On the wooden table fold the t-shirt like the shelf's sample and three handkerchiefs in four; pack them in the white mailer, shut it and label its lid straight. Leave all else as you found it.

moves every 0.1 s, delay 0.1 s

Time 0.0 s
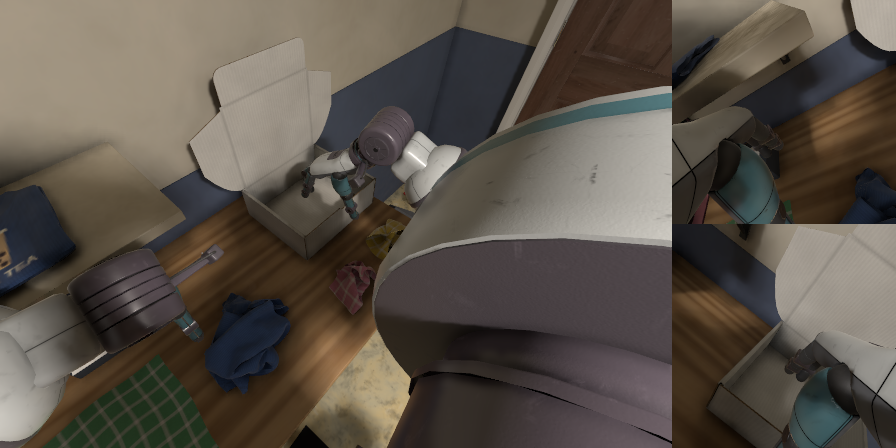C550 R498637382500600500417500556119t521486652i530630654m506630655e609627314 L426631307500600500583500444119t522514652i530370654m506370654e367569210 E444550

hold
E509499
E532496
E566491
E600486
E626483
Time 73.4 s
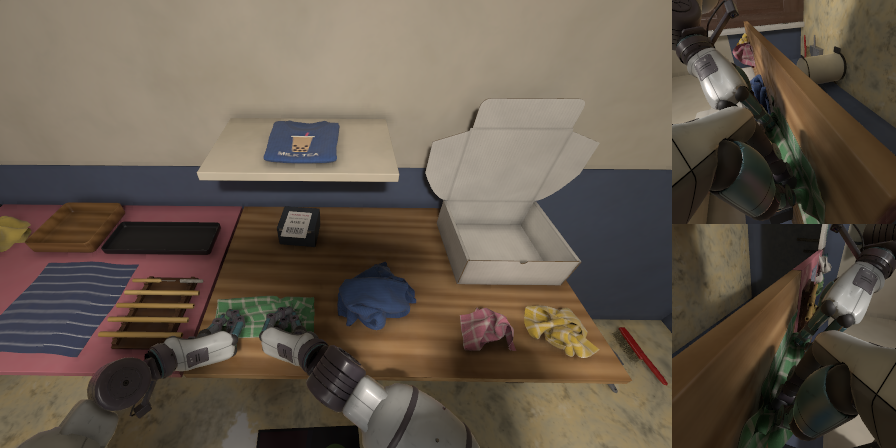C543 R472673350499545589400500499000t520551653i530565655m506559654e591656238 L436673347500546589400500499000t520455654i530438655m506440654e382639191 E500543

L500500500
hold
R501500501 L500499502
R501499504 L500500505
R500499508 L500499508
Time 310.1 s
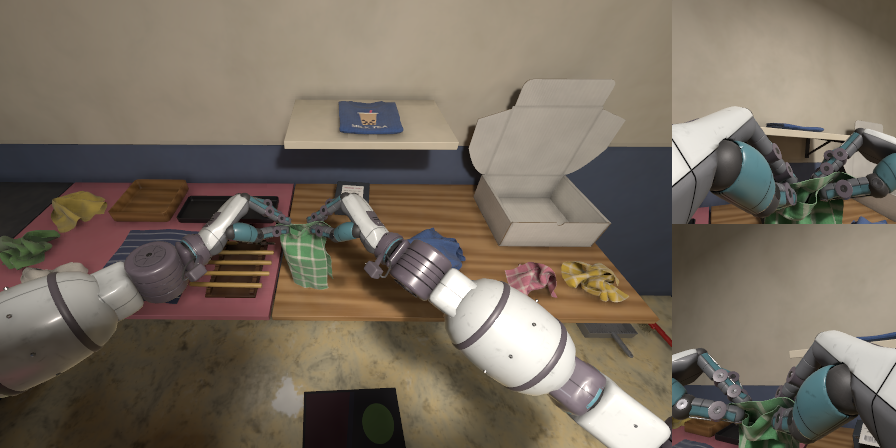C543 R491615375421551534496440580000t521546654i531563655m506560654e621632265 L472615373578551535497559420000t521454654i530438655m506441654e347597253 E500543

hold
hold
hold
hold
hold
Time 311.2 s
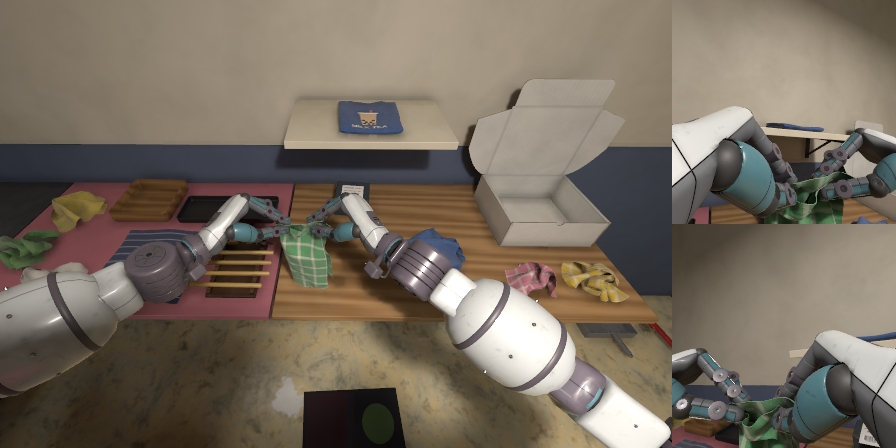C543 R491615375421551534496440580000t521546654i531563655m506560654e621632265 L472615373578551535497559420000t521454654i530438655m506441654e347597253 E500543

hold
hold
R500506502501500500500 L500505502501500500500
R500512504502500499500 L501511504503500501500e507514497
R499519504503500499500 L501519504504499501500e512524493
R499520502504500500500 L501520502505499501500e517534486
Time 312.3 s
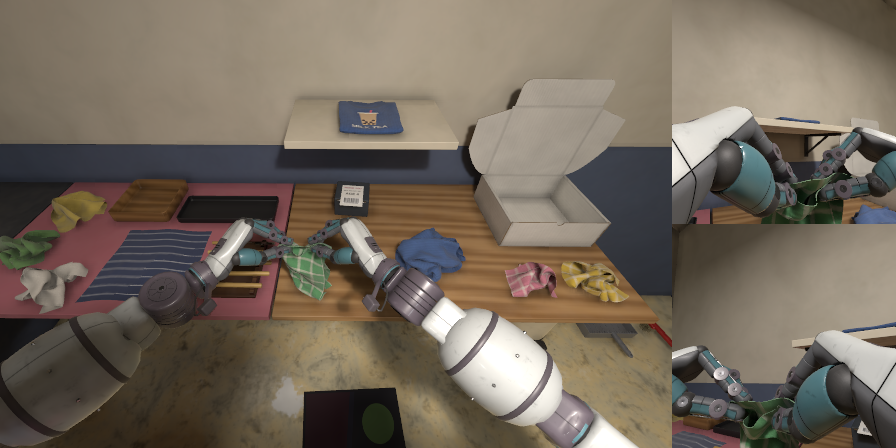C543 R491630370422548539495432573000t521546654i531563655m506560654e616641252 L472630368578548541496569427000t521454654i530438655m506441654e361624236 E500543

R500520479505500501500 L500520480505499500500
R500520479504500501500 L501520479505499500500
R500520479504500500500 L501520478504500500500
R500519478505500500500 L500520478504500500500
R500519478505500500500 L500519479505500500500
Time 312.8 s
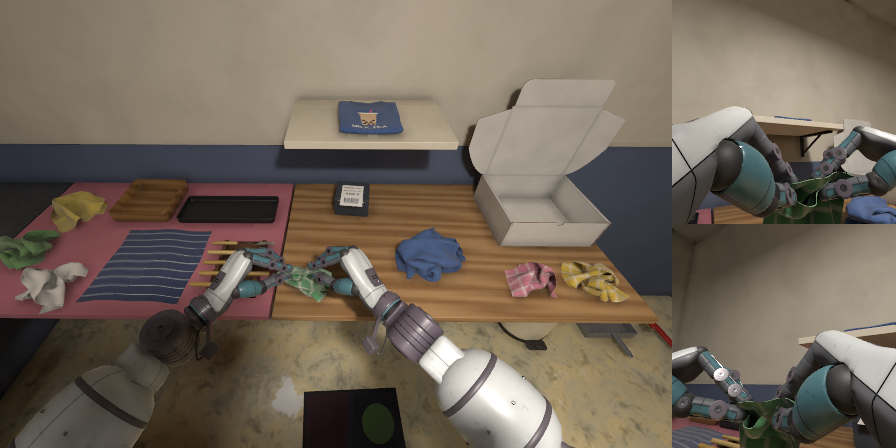C543 R491640359421544543495426567000t521546654i531563655m506560654e611648235 L472640357577544545496574433000t521454654i530438655m506441654e379641214 E500543

R499519478505500500500 L500520478505500500500e539522464
R500517478505500500500 L500519478505500500500e536517467
R500519477505500500500 L500519478504500500500
R500518477505500501500 L501518478505501500500
R500518478504500501500 L501518478505501500500
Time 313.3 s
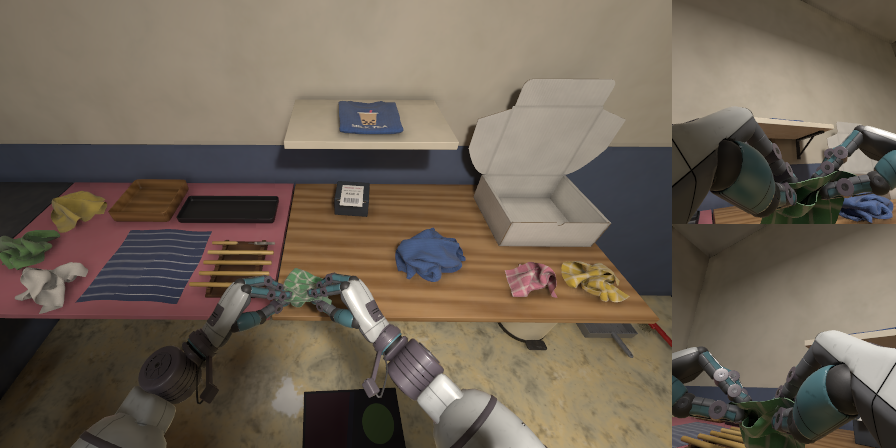C543 R491649348422540547495420560000t521546654i531563655m506560654e607651222 L472649347577541549496580439000t521454654i530438655m506441654e395649199 E500543

R500518479504500500500 L500518479504500500500
R500515483504500500500 L500515483503500500500
R499511487503500500500 L500511488503500499500
R499506493 L500506494
hold
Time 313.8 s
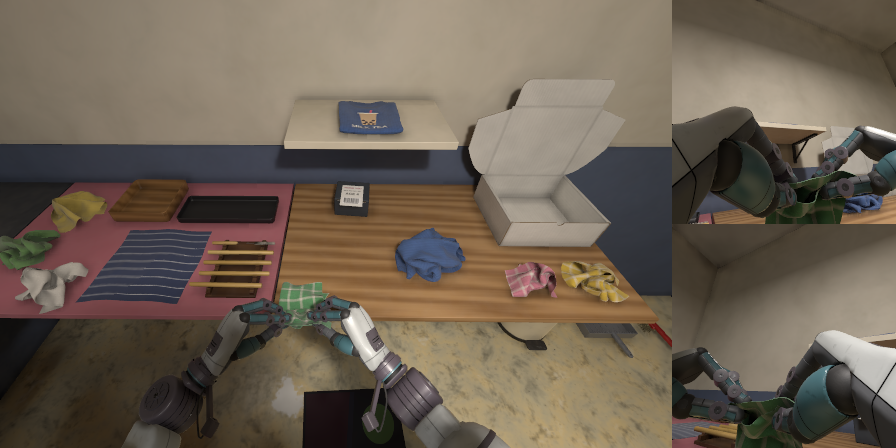C543 R491656339422537550496417555000t521546654i531563655m506560654e601653208 L472656338577536552497584446000t521454654i530438655m506441654e411653187 E500543

hold
hold
hold
hold
R500492506 L501493505e489498507
R501484512 L501485511e483497514
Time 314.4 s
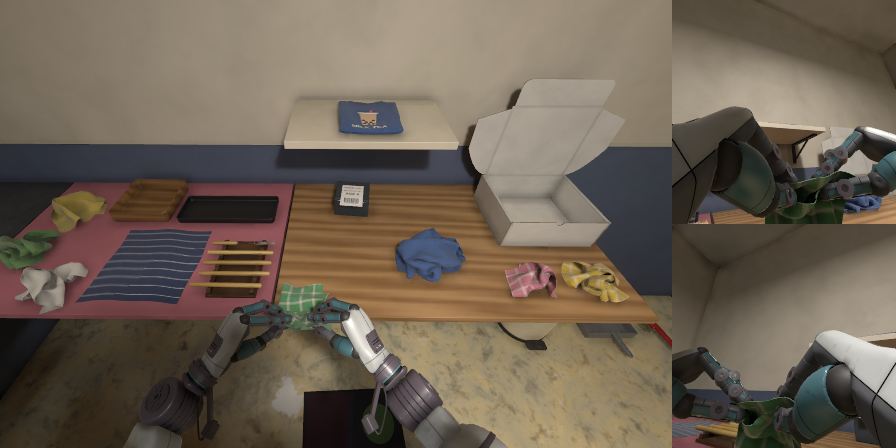C543 R491656339421537550496417555000t521546654i531563655m506560654e602653209 L472656338578536552497584445000t521454654i530438655m506441654e409652188 E500543

R501475520 L501475519500501501500e479497522
R501470524 L501469524e477497528
R502465527 L502465526e473495532
R502465527 L502465526e471493534
R502465527 L502465527499500500500
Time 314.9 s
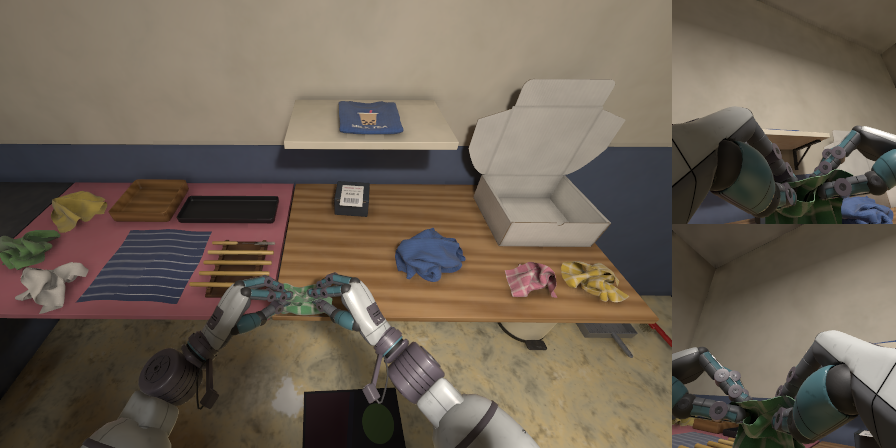C543 R492641351421537550496417555000t521546654i531563655m506560654e607651224 L473642349578537551496584445000t521454654i530438655m506441654e396650202 E500543

R501467528 L501466528
R501466529499500500500 L501466529499500499500
R501467530498500500500 L501468530498500499500
R501468531498500500500 L501468531
R500469531498500500500 L500468531498500500500
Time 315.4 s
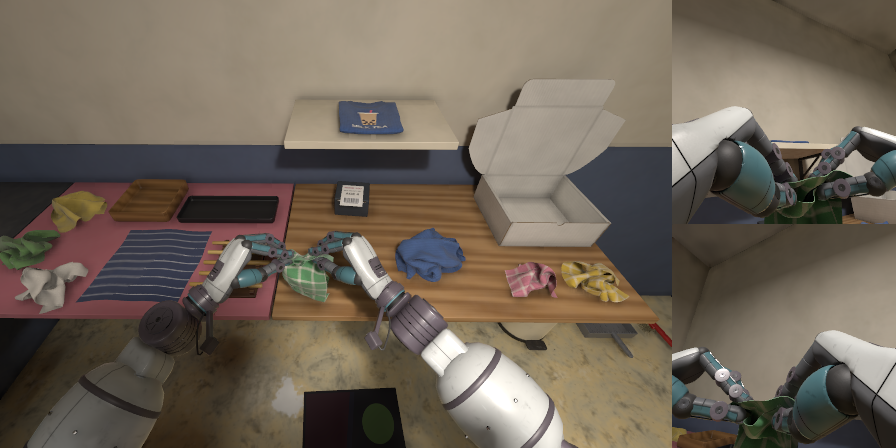C543 R492625364421538549495417556000t521546654i531563655m506560654e611647241 L474626362578538549496582443000t521454654i530438655m506441654e383644220 E500543

R501471532498500500500 L500471532e467468548
R501475534 L500474534499499500500e473469547
R501483538499500500500 L500483537499499500500e489481542
R500491538 L500491538499500500500e502492537
R501495533 L500495533e508498528
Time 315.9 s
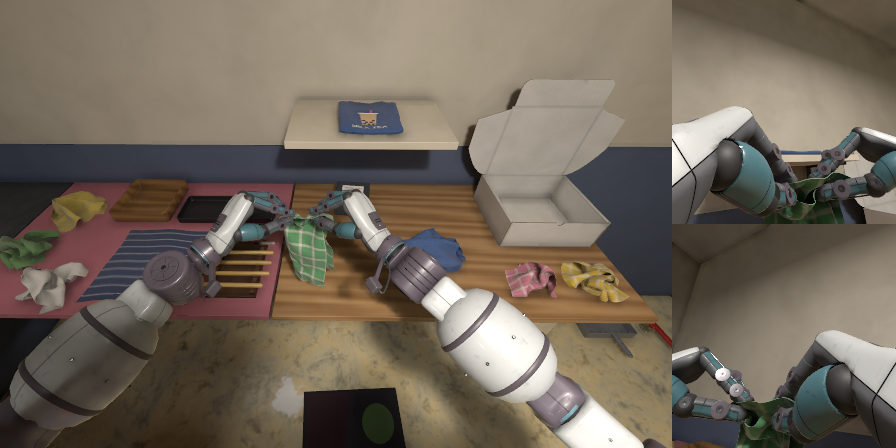C543 R492612384421539547495419559000t521546654i531563655m506560654e614637266 L474612382578539548496581441000t521454654i530438655m506441654e371630248 E500543

R500498525 L500498524
R500499513 L500499512
hold
L499500500
hold
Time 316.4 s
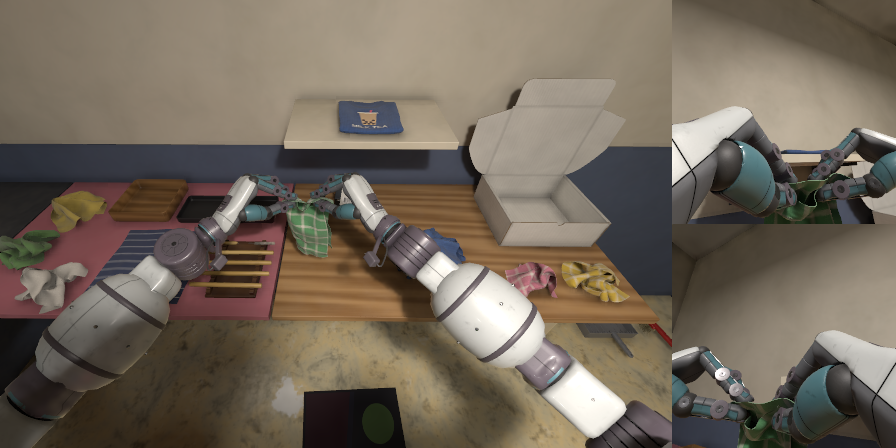C543 R492611393421539547495419559000t521546654i531563655m506560654e613634271 L474611390578540548496580441000t521454654i530438655m506441654e373630253 E500543

hold
hold
hold
hold
hold
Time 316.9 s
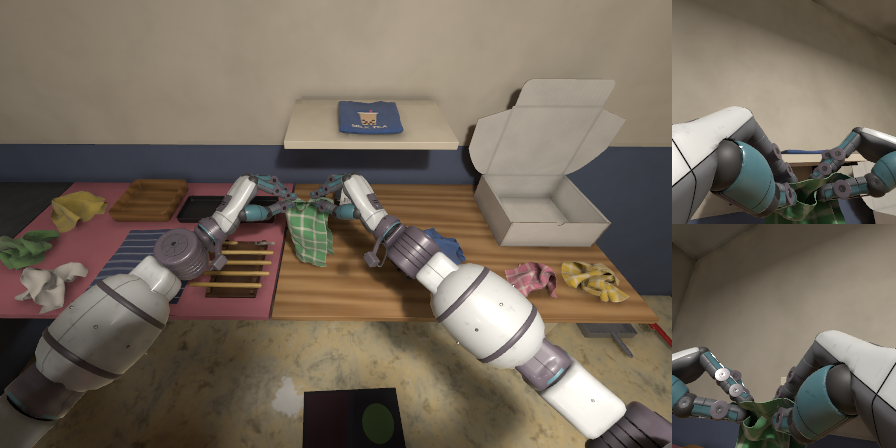C543 R492611393421539547495419559000t521546654i531563655m506560654e613634271 L474611390578540548496580441000t521454654i530438655m506441654e373630253 E500543

hold
hold
hold
hold
hold
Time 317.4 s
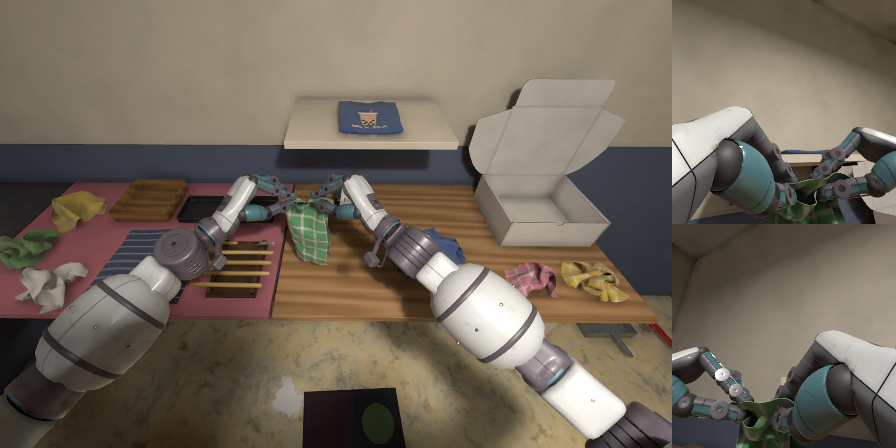C543 R492611393421539548495419559000t521546654i531563655m506560654e613634271 L474611390578540548496580441000t521454654i530438655m506441654e373630253 E500543

hold
hold
hold
hold
hold
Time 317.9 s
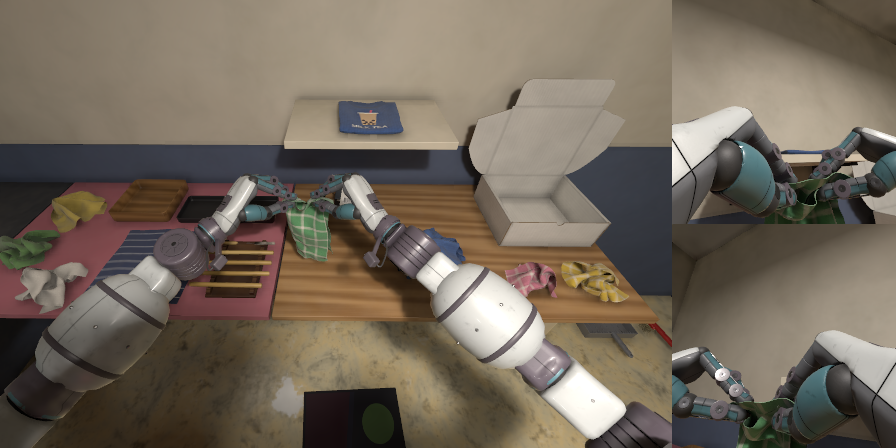C543 R492611393421539547495419559000t521546654i531563655m506560654e613634271 L474611390578540548496580441000t521454654i530438655m506441654e373630253 E500543

hold
hold
hold
hold
hold
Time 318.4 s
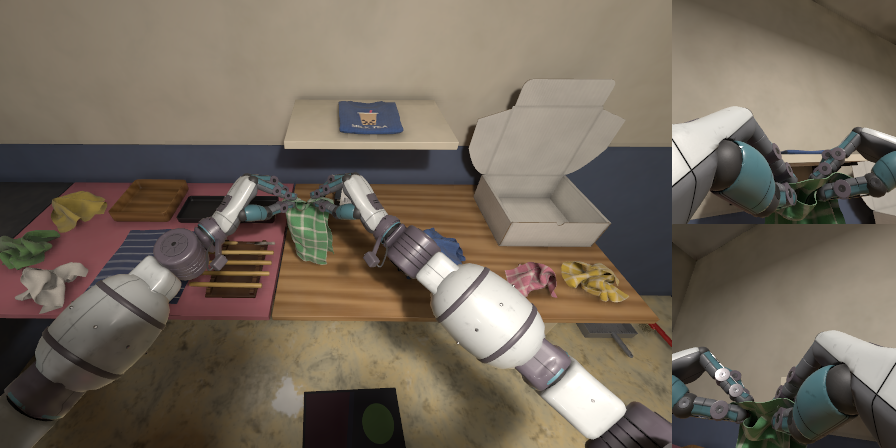C543 R492611393421539547495419559000t521546654i531563655m506560654e613634271 L474611390578540548496580441000t521454654i530438655m506441654e373630253 E500543

hold
hold
hold
hold
hold
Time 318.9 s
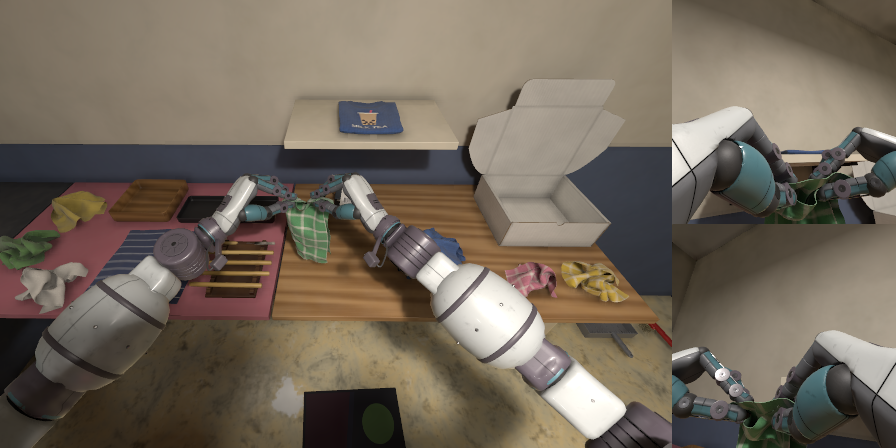C543 R492611393421539548495419559000t521546654i531563655m506560654e613634271 L474611390578540548496580441000t521454654i530438655m506441654e373630253 E500543

hold
hold
hold
hold
hold
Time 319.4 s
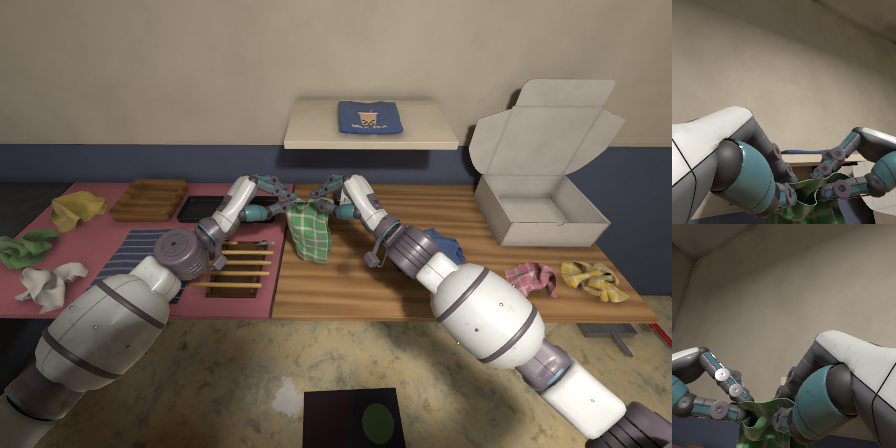C543 R492611393421539548495419559000t521546654i531563655m506560654e613634271 L474611390578540548496580441000t521454654i530438655m506441654e373630253 E500543

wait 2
R500505499 L500506498
R501512497500501500500 L500512497
R501520494 L500519494500499500500
R501522491 L500520491
R501520485 L500520485
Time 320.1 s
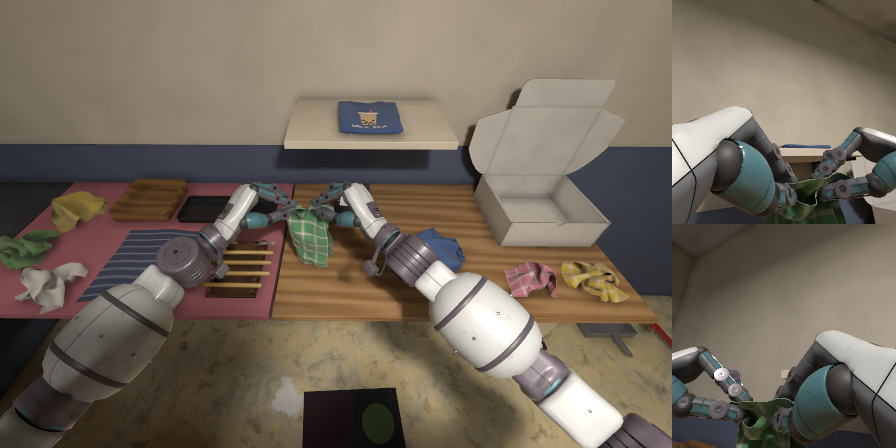C543 R493618390422539548496419559000t521546654i531563655m506560654e611638266 L474618388578540549496581441000t521454654i530438655m506441654e378636248 E500543

R500517480 L501517480
R500514476 L500514476
R500513475 L500514475e505509472
R500514475 L501514475e506509472
R499515475 L501514476e507509472
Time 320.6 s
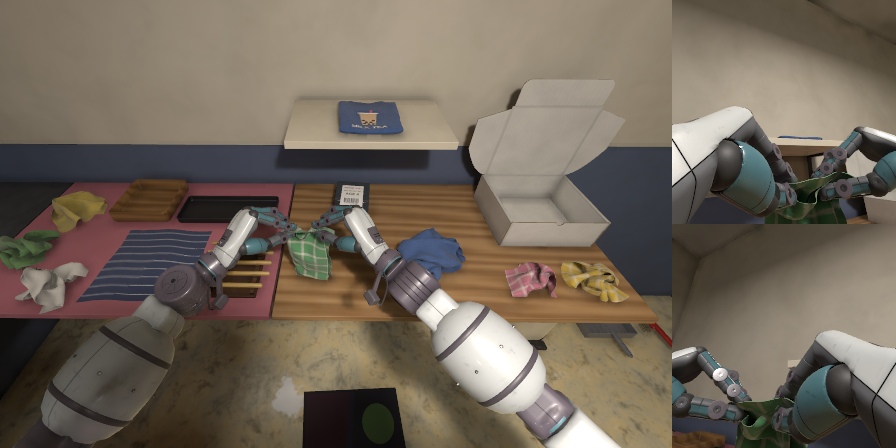C543 R493626379422539548496419559000t521546654i531563655m506560654e610644253 L474626377578539549497581441000t521454654i530438655m506441654e382642234 E500543

R499515476 L501515476e508509472
R500515476 L500515476e510509472
R500515476 L500517476e513510471
R500517476 L500517477501500500500e515510471
R500517477501500500500 L501517477
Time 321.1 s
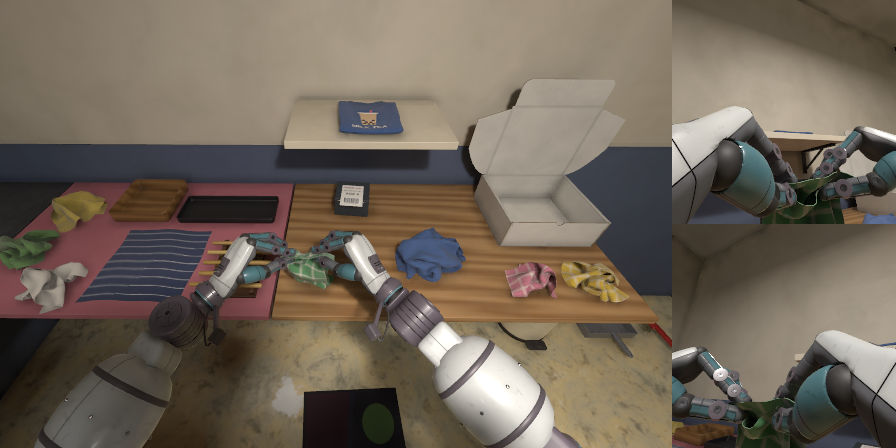C543 R493634366422539548496419559000t521546654i531563655m506560654e609648239 L474634364578539550497581441000t521454654i530438655m506441654e388647219 E500543

R500518478 L501518478501500500500
R499518478 L500519478
R500518478 L500518478
R500518477501500500500 L500518477501501500500
R500518477 L501518477e517504474
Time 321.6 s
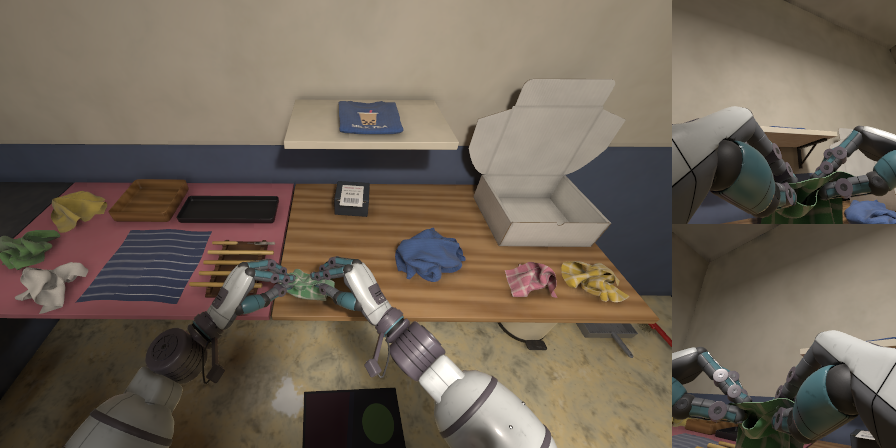C543 R493643354422539549496418558000t521546654i531563655m506560654e607651225 L474643352578538550497582443000t521454654i530438655m506441654e398651204 E500543

R499517477502500500500 L501517477501500500500e516503474
R500516477e491504472 L501516477501500500500e517502474
R500517477501500500500 L500517477501500500500e518502474
R500515477 L500516478502500500500e517501476
R500514481501500501500 L500514482e513500481
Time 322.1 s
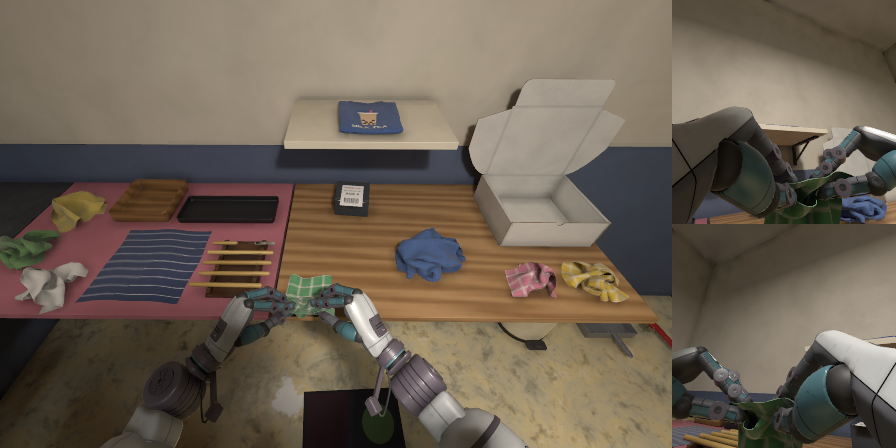C543 R493652342422538550496417556000t521546654i531563655m506560654e603652210 L474652340577537551497583445000t521454654i530438655m506441654e407652190 E500543

R500510487 L500510487
R499506494 L500505493
L500503498
hold
R500500500
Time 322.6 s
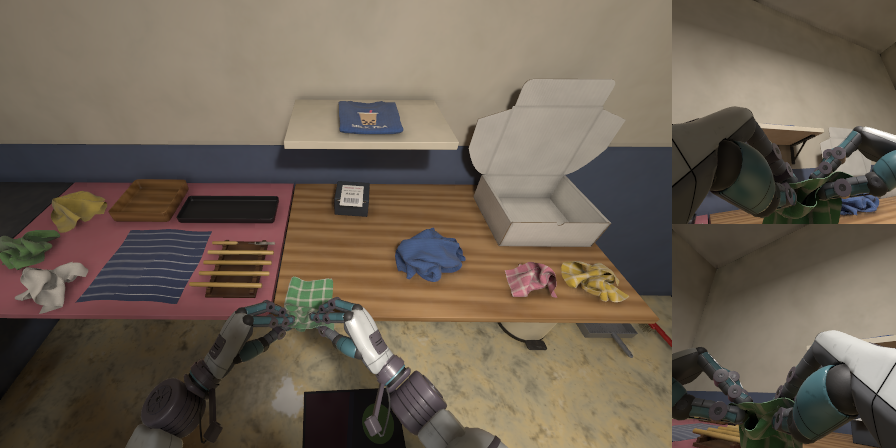C543 R493655339422536550497417555000t521546654i531563655m506560654e601653206 L474655336578537551497584445000t521454654i530438655m506441654e409652186 E500543

hold
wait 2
Le505502500
Le515504498
Le523506497
Le527507497
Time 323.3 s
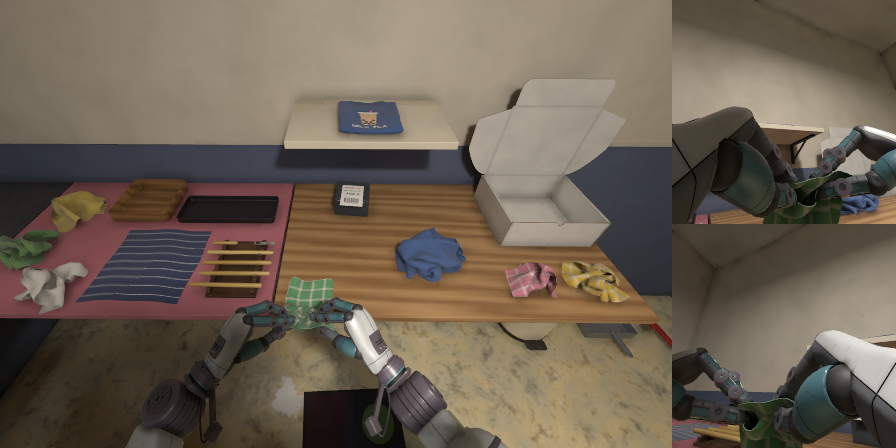C543 R493655339422537550497417555000t521546654i531563655m506560654e602653206 L474655336578537551497584445000t521454654i530438655m506441654e415653185 E500543

Le527507498
Le528507499
R500500498501500499500 L500500498e527505498
R501501493502499499500 L500502495501500500500e523503496
R501501487502499500500 L500502493503501500500e518501495
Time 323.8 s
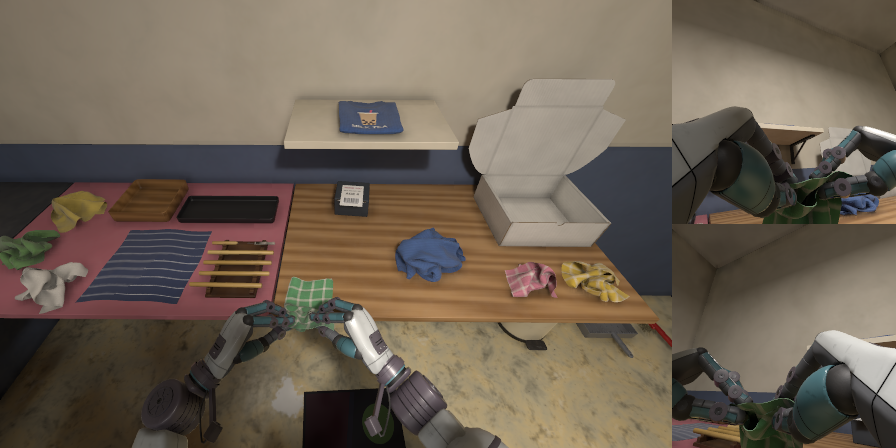C543 R493655338422537551496416554000t521546654i531563655m506560654e602652205 L474655336578536551497584445000t521454654i530438655m506441654e428656184 E500543

R501503484503499500500 L499504492e512500495
R500505488499500500500 L499504494499500500500e500499495
R499508495491500500500 L499507499492500500500e482496496
R499507503486500500500 L499507505486500500500e468494501
R500507507485500500500 L499507508484500500500e460493506
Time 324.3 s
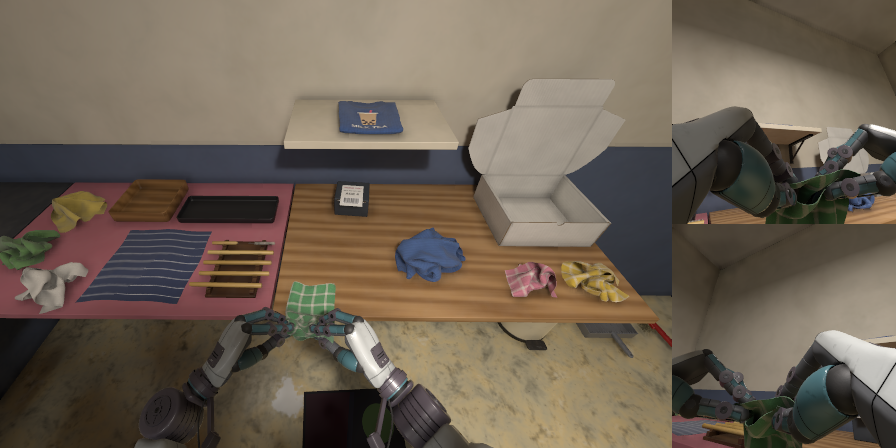C543 R493657333421539548495419559000t521546654i531563655m506560654e605651203 L474657334578539549496581441000t521454654i530438655m506441654e425655183 E500543

R500508509484500499500 L499506509484500501500e453491510
R499504510484500498500 L500503511484499501500e445487515
R499498512485501497500 L500499512485498502500e440483521
R500500512486502497500 L500500511486498503500e436479527
R500499511486502497500 L499499511487498502500e438476531
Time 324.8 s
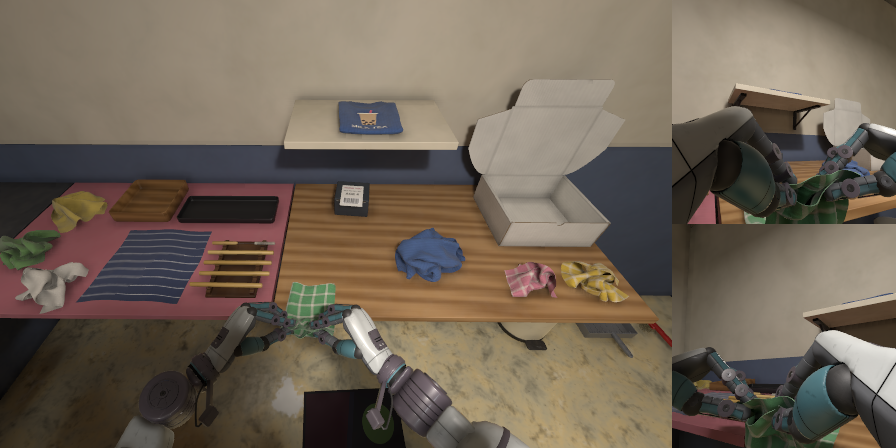C543 R492660337423553535494439579000t521546654i531563655m506560654e614647216 L474660338577553536496561421000t521454654i530438655m506441654e396648192 E500543

R499498511486501498500 L499497511487498502500e461485527
R499498512486501497500 L499497512486499502500e496501518
R500500512486501497500 L500500512485498502500e520514512
R501497513485502497500 L500498513485498502500
R500500513484502497500 L499500513484498503500
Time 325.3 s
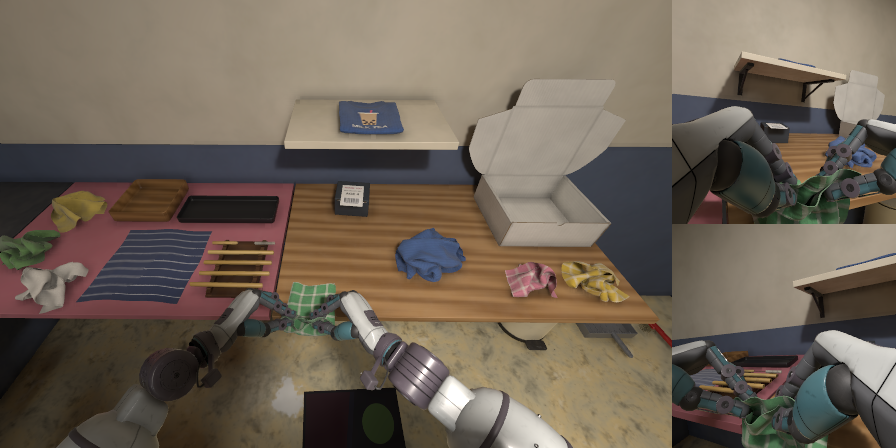C543 R492660343426564523495461592000t521546654i531563655m506560654e620643232 L474660344574563524496539408000t521454654i530438655m506441654e392648202 E500543

R498499514485501497500 L498499514484498503500
R499501515485500496500 L498501514484498504500
R499502514485500495500 L500502514485499504500
R500502515485500495500 L500502514485500504500
R499503514485500495500 L500503514485500504500
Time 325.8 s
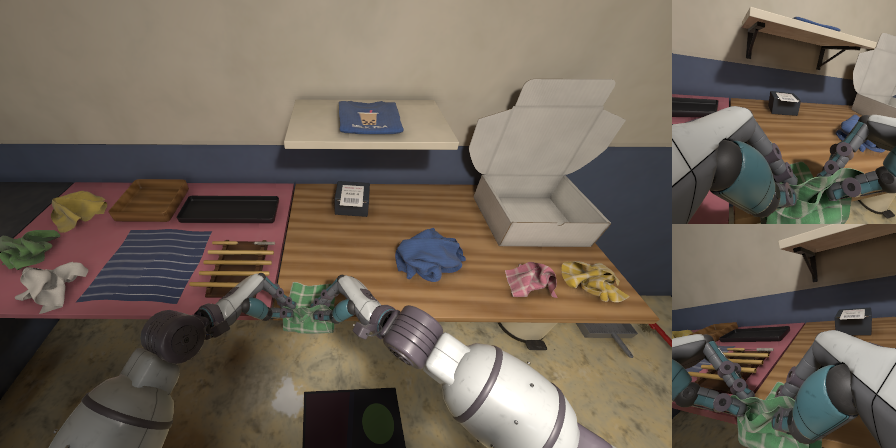C543 R492661349431572505495488599000t521546654i531563655m506560654e621638251 L473661350570572506497512401000t521454654i530438655m506441654e397651217 E500543

R499502515485500495500 L499503515485500505500
R499503514484500495500 L500503515484500505500
R499502514485500496500 L500502514485500505500
R499503514485500496500e491489534 L499503514485500504500
R499504514485500495500 L500504514485500504500
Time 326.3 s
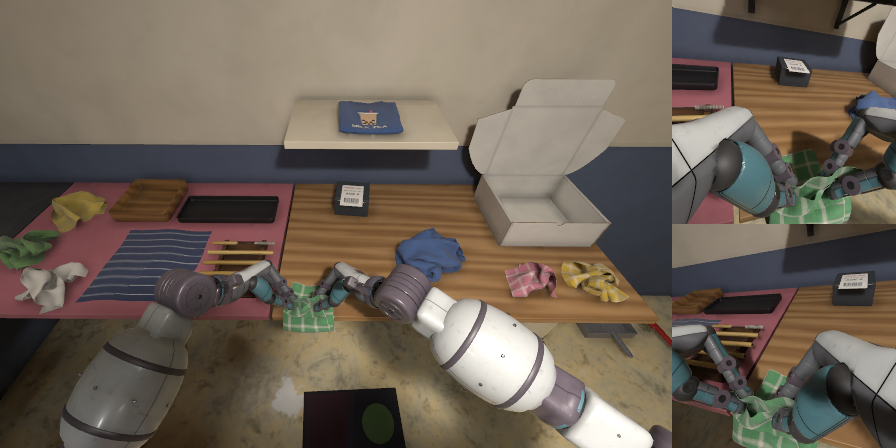C543 R491663355436575484495516599000t521546654i531563655m506560654e617633268 L473663356564576485497484401000t521454654i530438655m506441654e397650237 E500543

R499504515485499495500 L500504515485500504500
R499506515485499495500 L500506515485501504500
R499508515485499496500 L500508515485502504500
R499509515485498496500 L500509515485502504500
R499509515485498496500 L500509515485502504500
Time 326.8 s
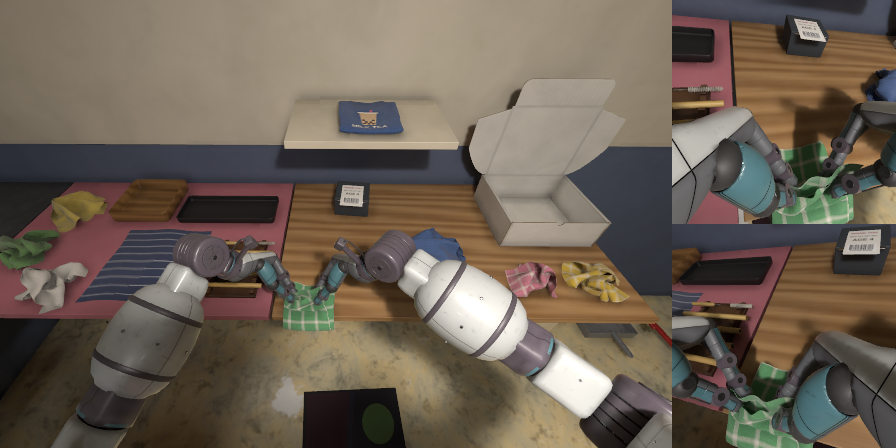C543 R491666362442573463496543590000t521546654i531563655m506560654e609629283 L473666363558573464497457410000t521454654i530438655m506441654e399646257 E500543

R499509516485498496500 L500509514485502504500
R500509515485498496500 L500509514485501503500
R500508512488499496500 L501507512488501503500
R500505508492499497500 L500505509492501502500
R500503503 L501502504496501501500
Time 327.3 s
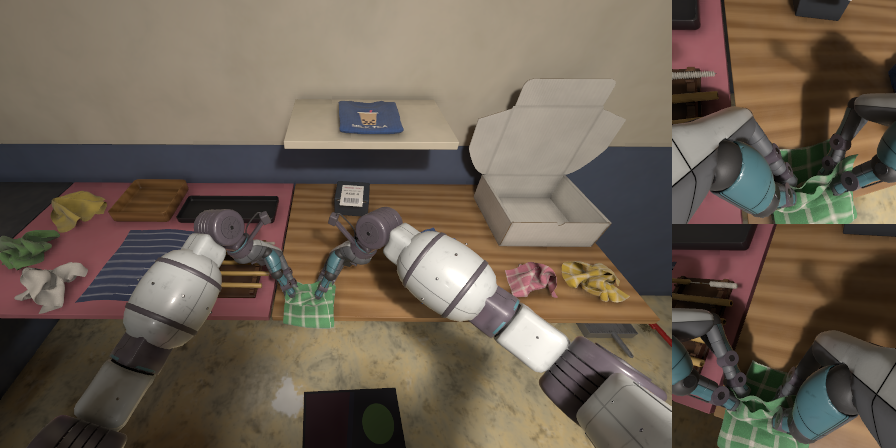C543 R491670368448564444497564576000t521546654i531563655m506560654e599625294 L473670369553564445498436423000t521454654i530438655m506441654e404641273 E500543

R500500500499500499500 L500500500499500501500
hold
hold
hold
R500501501
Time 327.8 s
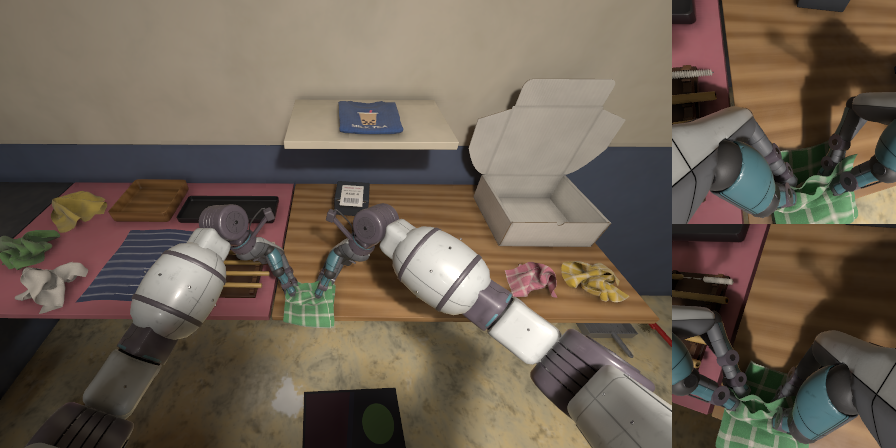C543 R491670369449564442497566575000t521546654i531563655m506560654e598625295 L473670370552564443498434425000t521454654i530438655m506441654e405640274 E500543

Rt502517495
R500499501t501511496i499494497m500501499 L500499501t501488496i499504498m500498500
R500498501t501499498i499506499m500512500 L500498501t501500498i499492501m500488501
R500497502t500492499i499515500m500517500 L500498502t500508499i499484501m500482501
R500498502t501490500i499517500m500515500 L500498502t501510499i500482500m500482501
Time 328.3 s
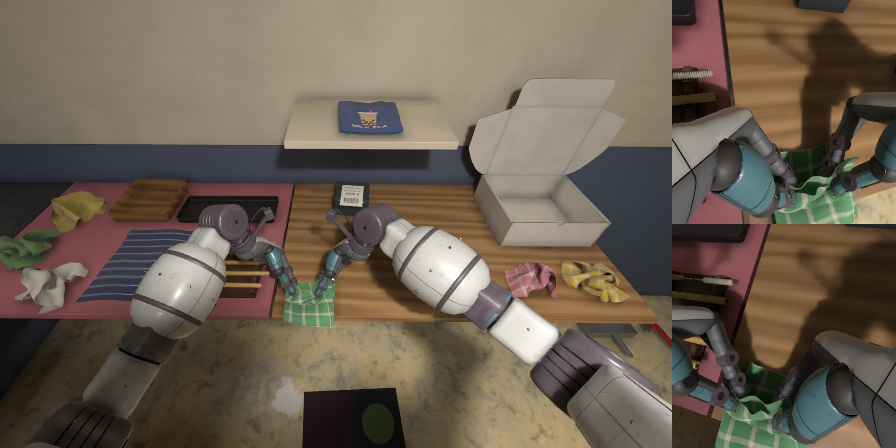C543 R491670369449564442497566575000t521546653i530565655m506566654e598625295 L473670370552564443498434425000t520455654i530437655m506435654e405640274 E500543

R500498502i500514500m500510501 L500498502i500489498m500490500
R500499502i500505500 L500499502t500504500i500493499m500496500
R501499503t500499500 L499499503i500498500
R504498504i500499500 L497498504
R508497507 L493497506
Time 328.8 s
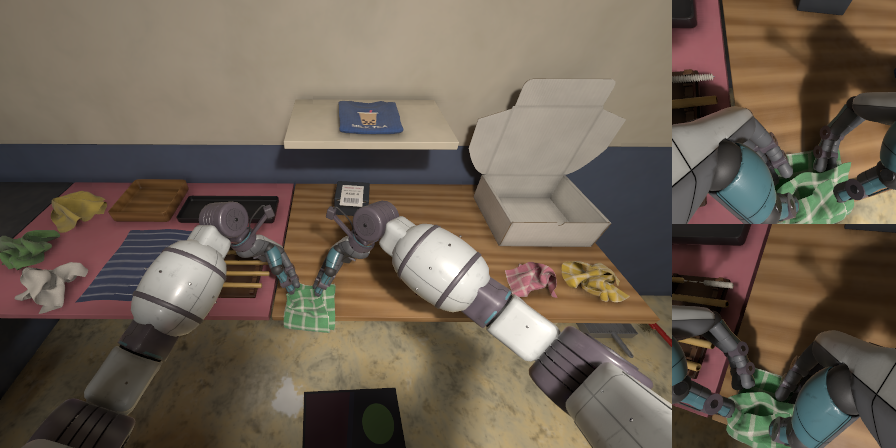C543 R491669370449564442497566575023t521536653i530580655m506579655e598624296 L473669371552564443498434425022t521463653i530421655m506421655e405639276 E500543

R512497509 L490497509
R515496511 L488495511
R517493512 L486493512
R518488513 L486489513
R518484513e509487506 L486483513
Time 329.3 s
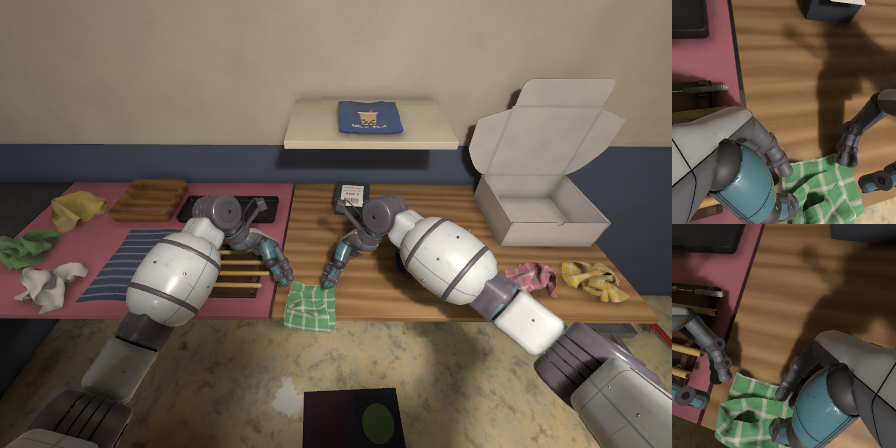C543 R498666376449564442497566575022t521537653i530579655m506579655e601621297 L467666376552563443498434425022t521463653i530421655m506421655e403636280 E500543

R516478512 L488477512
R513472511 L490473510
R509471507 L492471507
R507472506 L494473505
R504482503 L497481503
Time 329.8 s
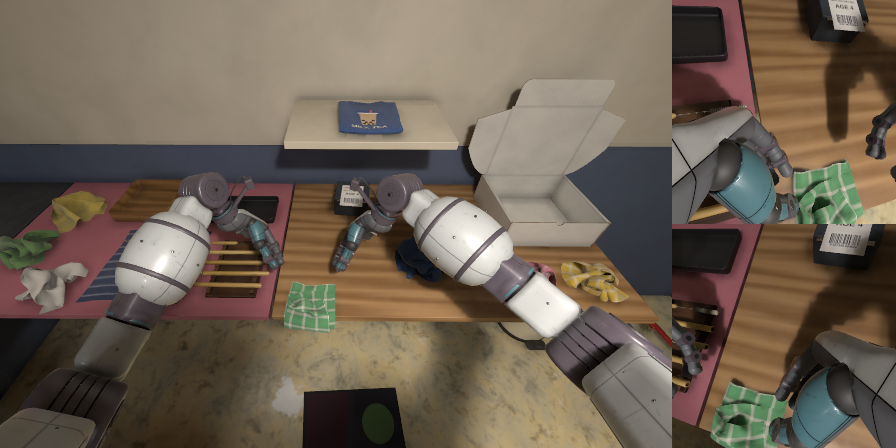C543 R505654381449564442497566575022t521537653i530579655m506579655e604615301 L461654382552564443498434425022t521463653i530421655m506421655e401631286 E500543

hold
L500500500
hold
hold
hold
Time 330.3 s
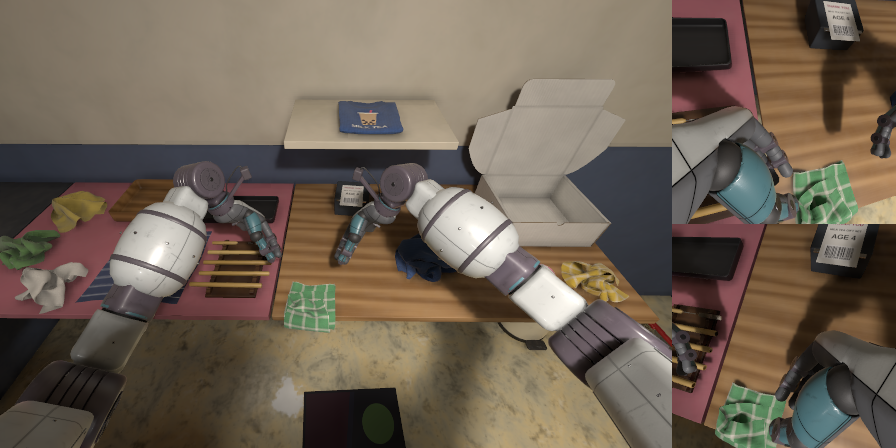C543 R506651381449564442497566575022t521537653i530579655m506579655e605614302 L461651382552564443498434425022t521463653i530421655m506421655e401630286 E500543

R503497499503499500500t500497500i500503500m500504500 L500497499503501500500t500503500i500497500m500496500
R506494499507499499500t500493500i500507500m500507500 L499494498507501501500t500507500i500493500m500493500
R511490497511498498500t500490500i500510500m500510500 L498490497511502502500t500510500i500490500m500490500
R513488495514498498500t500489500i500511500m500511500 L497488495514502503500t500511500i500489500m500489500
R516487496516498498500t500488500i500511500m500511500 L497486495515502503500t500512500i500489500m500489500
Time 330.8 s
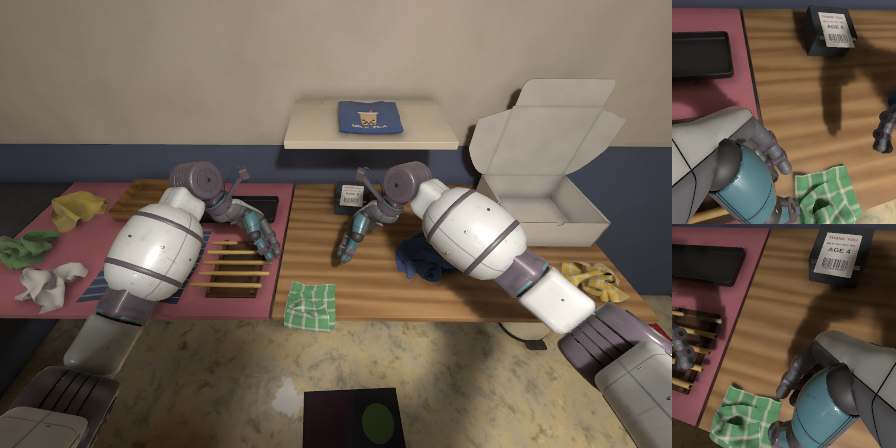C543 R509648381452571449497557582038t521529653i530587655m506587655e611613298 L460648382550571450498443418037t521471653i530413655m506413655e397631282 E500543

R515487496516498498500t500488500i500511500m500511500 L497487495516502503500t500512500i500489500m500489500
R515487496516497498500t500488500i500511500m500511500 L497488495516503502500t500512500i500489500m500489500
R515488496515497498500t500492500 L496488495515503503500
R516488496515498497500 L497487495515503503500
R516487496516498498500e524493483 L497487495516502503500e492507480
